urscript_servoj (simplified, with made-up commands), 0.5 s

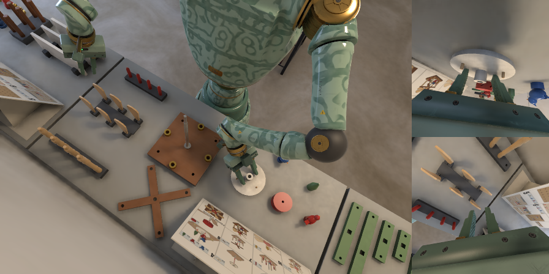R joints 94 70 -96 128 100 -103 39, 419 -333 228, 23 -16 -96, 76 -58 28, 22. L joints 74 33 -124 108 81 -123 27, 373 299 24, 26 65 -71, -93 36 0, 52. Torso joints 348. Base. Camera 642 237 832, -36 -18 -92, -54 84 5
right: servoj([1.6450, 1.2257, -1.6704, 2.2281, 1.7492, -1.7975, 0.6751])
right: rq_move(204)
left: servoj([1.2868, 0.5819, -2.1575, 1.8824, 1.4125, -2.1472, 0.4725])
left: rq_move(133)
set_torso([0.348])
set_base([0.000, 0.000, 0.0000])

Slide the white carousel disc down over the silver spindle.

right: servoj([1.6454, 1.2255, -1.6703, 2.2286, 1.7498, -1.7983, 0.6760])
left: servoj([1.2864, 0.5804, -2.1605, 1.8824, 1.4123, -2.1527, 0.4800])
left: rq_move(254)
